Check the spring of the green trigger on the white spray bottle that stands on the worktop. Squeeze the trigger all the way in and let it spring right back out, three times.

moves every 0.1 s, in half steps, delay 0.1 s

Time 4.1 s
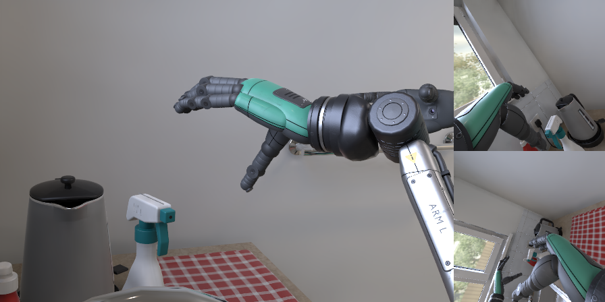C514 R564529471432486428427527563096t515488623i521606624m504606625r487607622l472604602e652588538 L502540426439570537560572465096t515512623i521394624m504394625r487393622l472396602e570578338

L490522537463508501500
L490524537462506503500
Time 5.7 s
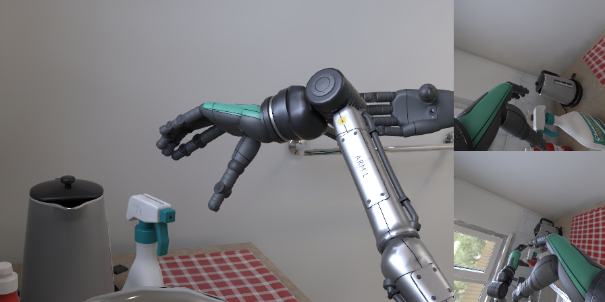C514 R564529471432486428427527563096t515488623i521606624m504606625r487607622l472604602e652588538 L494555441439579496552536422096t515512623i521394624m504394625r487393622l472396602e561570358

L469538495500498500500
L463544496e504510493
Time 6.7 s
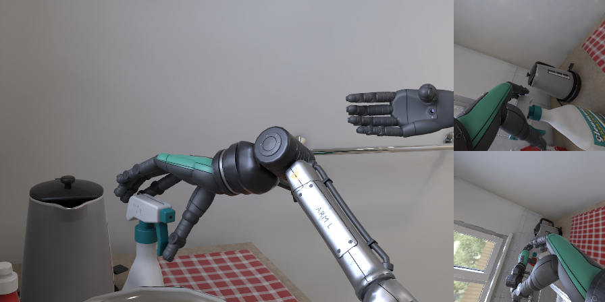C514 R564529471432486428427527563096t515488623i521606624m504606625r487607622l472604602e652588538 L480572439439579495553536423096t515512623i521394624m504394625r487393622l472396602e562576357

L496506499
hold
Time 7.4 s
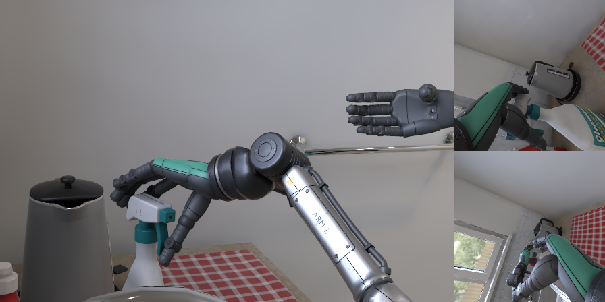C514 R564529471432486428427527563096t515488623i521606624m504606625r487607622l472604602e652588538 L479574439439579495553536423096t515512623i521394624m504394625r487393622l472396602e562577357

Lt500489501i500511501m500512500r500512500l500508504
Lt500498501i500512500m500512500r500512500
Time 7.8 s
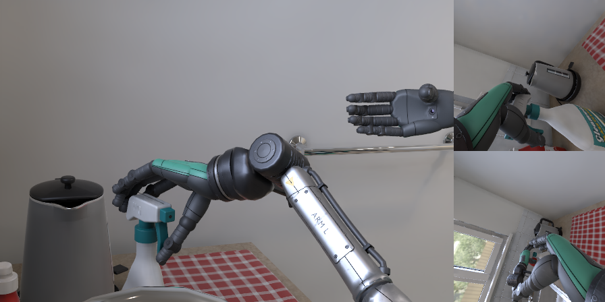C514 R564529471432486428427527563096t515488623i521606624m504606625r487607622l472604602e652588538 L478574439439579495553536423088t515509624i521406625m504407625r488408622l472404606e562577357

L500500503503500503500t501481503i500507501m500501500r500502500l501505502
Lt502466503i499518501m500505500
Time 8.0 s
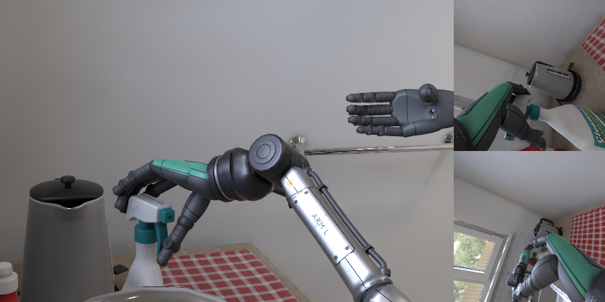C514 R564529471432486428427527563096t515488623i521606624m504606625r487607622l472604602e652588538 L478574439439579496552536423090t514510624i521402626m504407626r488415622l472409608e562577357

Lt502457500i499522500m500510499
L499500499501500501500t501465499m501512499
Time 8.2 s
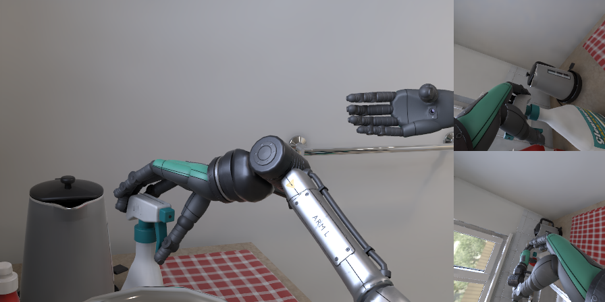C514 R564529471432486428427527563096t515488623i521606624m504606625r487607622l472604602e652588538 L478574439438579497552538423075t516497626i521408626m504407626r487412622l473410609e562577357

L501498499t498473497i500521499m501513498l500501500
R503498500 Li500521499m501514499r500501500
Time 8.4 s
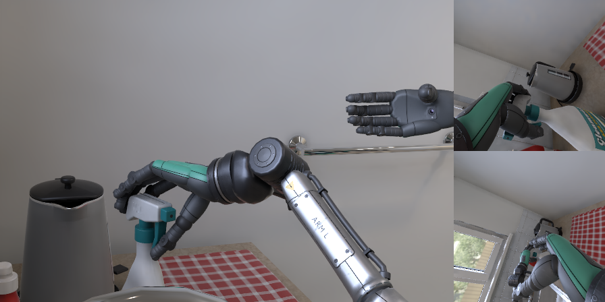C514 R564529471432486428427527563096t515488623i521606624m504606625r487607622l472604602e652588538 L478574439438578497552539424069t517493626i521409626m504409625r487412622l473410609e563578356

Lt499479498i500515500m500510499
L500498500497500497500t500492500i500504500m500502500r500501500l500499500
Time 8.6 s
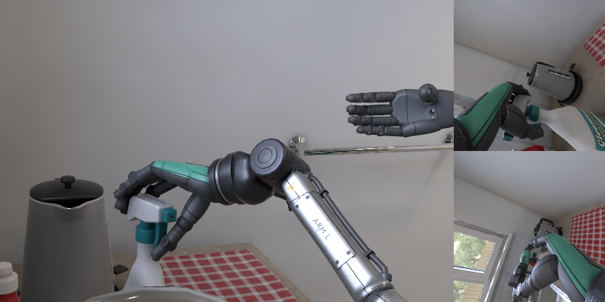C514 R564529471432486428427527563096t515488623i521606624m504606625r487607622l472604602e653588538 L478574439438578497552539424069t517494626i521411626m504410625r487412622l473411609e563578356

L501496499t500499500i500497500m500498500r500499500
L501496499496500496500t500499501i500497500m500497500r500498500l500498500
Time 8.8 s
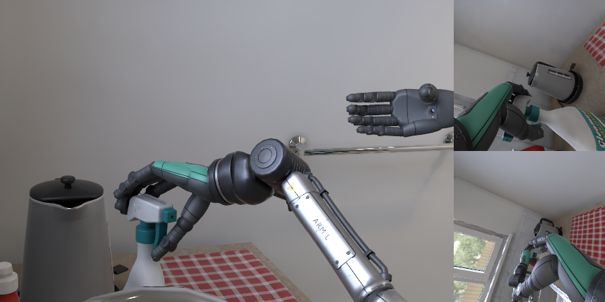C514 R564529471432486428427527563096t515488623i521606624m504606625r487607622l472604602e653588538 L478574439438579497552538423072t517496626i521410625m504409625r488413622l473410609e562577357

Lt500497501i500498500m500498500r500497500l500498499
L503498500499500499500t500495502i499499501m500499500r500496500l500497499
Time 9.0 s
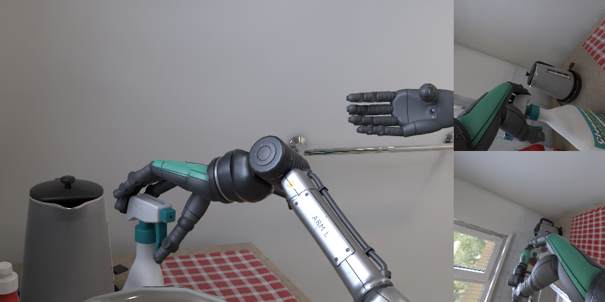C514 R564529471432486428427527563096t515488623i521606624m504606625r487607622l472604602e653588538 L478574439439579495553536423082t516503625i521406625m504406625r487411622l473409608e562577357

L503498500t500498501i499495501m500494500r500492500l500493497
Lt500503499i499492499m500488499r500484500l499488495
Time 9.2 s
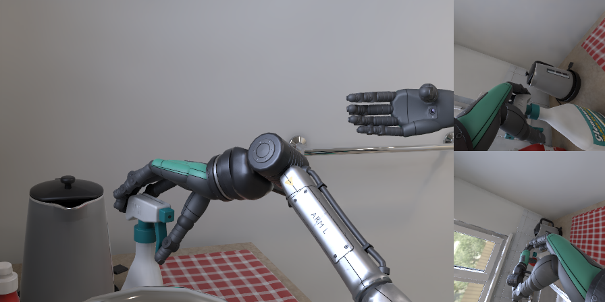C514 R564529471432486428427527563096t515488623i521606624m504606625r487607622l472604602e653588538 L479574439439579495553535423087t516505625i521402625m504403625r487408622l473408608e562576357

Lt500505499i500493498m500487500l500491496
Lt500507498m500494500l499493496
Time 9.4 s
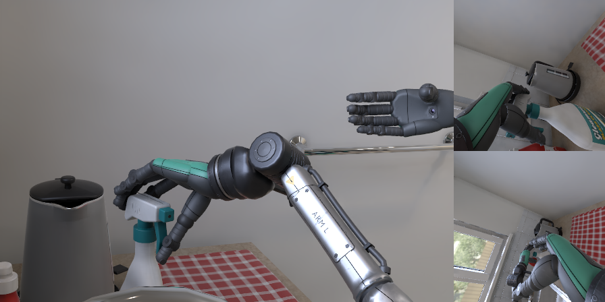C514 R564529471432486428427527563096t515488623i521606624m504606625r487607622l472604602e653588538 L479574439439579495553535423096t516506625i521396625m504395625r487397622l473402605e562576357

Lt499506498i500496498m501500500l499495497
Lt500502499
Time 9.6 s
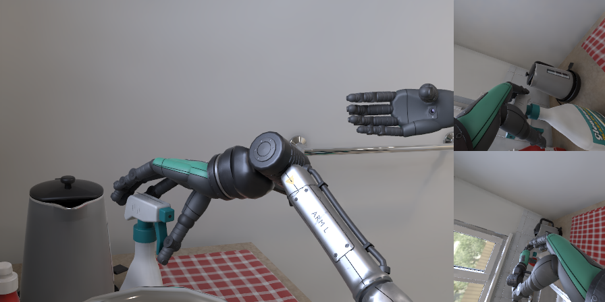C514 R564529471432486428427527563096t515488623i521606624m504606625r487607622l472604602e653588538 L479574439439579495553536423096t516511623i521395624m504391625r487394622l472398603e562576357

hold
L500500497m500501500l500501501
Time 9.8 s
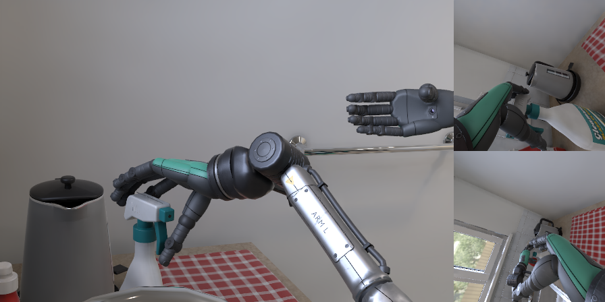C514 R564529471432486428427527563096t515488623i521606624m504606625r487607622l472604602e653588538 L479574439439579495553536423096t515512623i521395624m504393625r487394622l472396602e562576357

L501500496l500501501
Ll500501500
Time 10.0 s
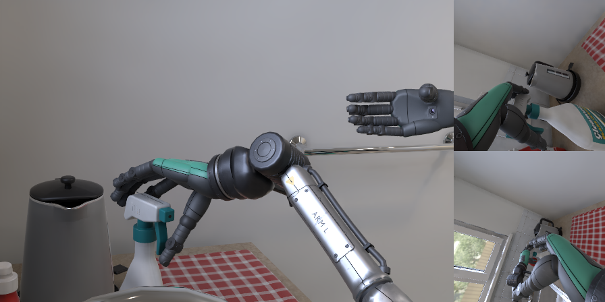C514 R564529471432486428427527563096t515488623i521606624m504606625r487607622l472604602e653588538 L479574439439579495553536423096t516512623i521395624m504393625r487394622l472396602e562577357

Li500496498
hold
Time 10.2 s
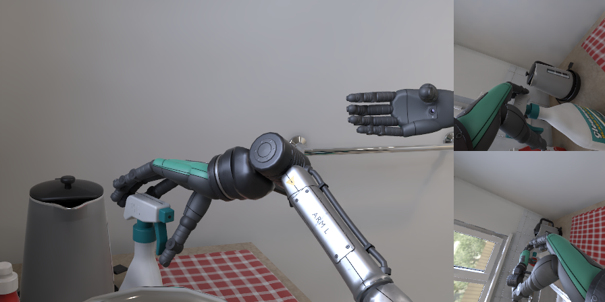C514 R564529471432486428427527563096t515488623i521606624m504606625r487607622l472604602e653588538 L479574439439579495553536423096t516512623i521395624m504393625r487394622l472396603e562577357

hold
L497498500500496500500t499490501i501500500m500505500r500504500l500504502
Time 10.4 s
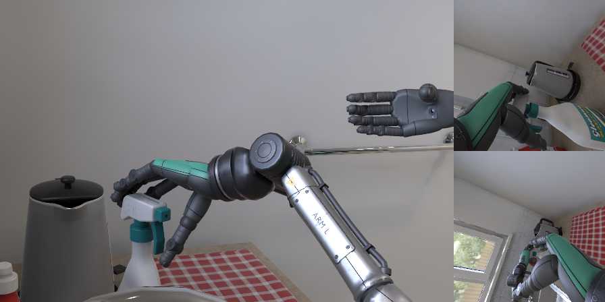C514 R564529471432486428427527563096t515488623i521606624m504606625r487607622l472604602e653588538 L479574439439579495553536423096t516512623i521394624m504393625r487394622l473399604e562577357

L496496499500492500500t499485502i500501501m500510501r500509500l500509504
L497496500501492501500t500484501m500513500r500512500l500512504
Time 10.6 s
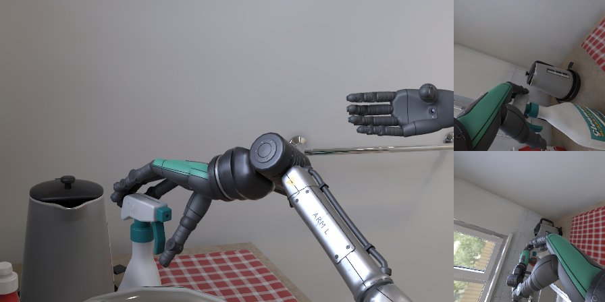C514 R564529471432486428427527563096t515488623i521606624m504606625r487607622l472604602e653588538 L479574438439579495553536423096t515509623i521395624m504395625r487395622l473401605e562577357

L499498501t500486500m500512500r500511500l500512502
Lt500492501i500505502m500501500r500501500l499493497
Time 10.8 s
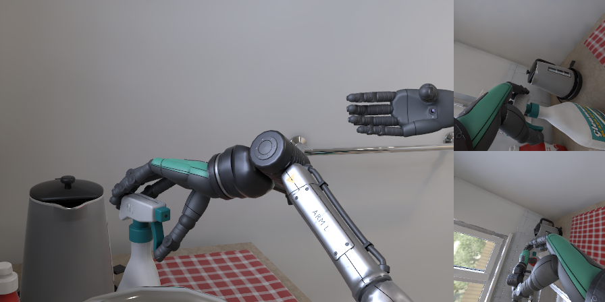C514 R564529471432486428427527563096t515488623i521606624m504606625r487607622l472604602e653588538 L478574438439579493556536425087t515501624i521396625m504401625r487404622l473413610e562577358

L500500500501500501500t500478500i500512503m500504500r501500500
L500500500503500503500t500465498i499519504m500509501r501501500
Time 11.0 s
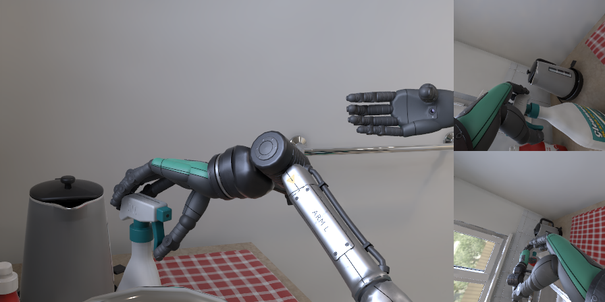C514 R564529471432486428427527563096t515488623i521606624m504606625r487607622l472604602e653588538 L478574439439579493556536425085t516500624i521397625m504401625r487404622l473409608e562577358

Lt501463496i499519503m500511500r501505501
L500498500501500501500t500467494i499520502m500515499r500507501
